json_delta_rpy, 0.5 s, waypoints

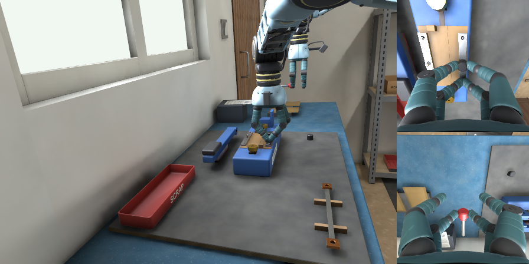R 483 -163 164, 0 0 -100, -24 97 0, 57, tips 19 -37 131, 19 37 131, -19 16 131, -19 -16 131. L 459 184 85, 0 0 -100, -97 -23 0, 10, tips 19 12 129, 19 -14 130, -19 -4 130, -19 5 130. Base. Camera 194 865 336, 56 -77 -30, -82 -56 -10

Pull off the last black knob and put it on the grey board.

{"right": {"position": {"x": -0.1, "y": 0.5, "z": 0.2}, "grip": 0.52, "thumb": {"thumb_x": 0.0, "thumb_y": -0.2, "thumb_z": 0.0}, "index": {"index_x": 0.0, "index_y": 0.3, "index_z": 0.0}, "middle": {"middle_x": 0.0, "middle_y": -16.9, "middle_z": -6.6}, "ring": {"ring_x": 0.0, "ring_y": 17.0, "ring_z": -7.2}}, "left": {"position": {"x": -0.2, "y": 2.2, "z": -0.6}, "rotation": {"roll": -7.6, "pitch": -1.9, "yaw": 0.0}, "grip": 0.00, "thumb": {"thumb_x": -0.6, "thumb_y": -32.1, "thumb_z": -21.2}, "index": {"index_x": 0.0, "index_y": 46.5, "index_z": -41.8}, "middle": {"middle_x": 0.0, "middle_y": 42.0, "middle_z": -44.3}, "ring": {"ring_x": 0.0, "ring_y": -42.2, "ring_z": -43.4}}}
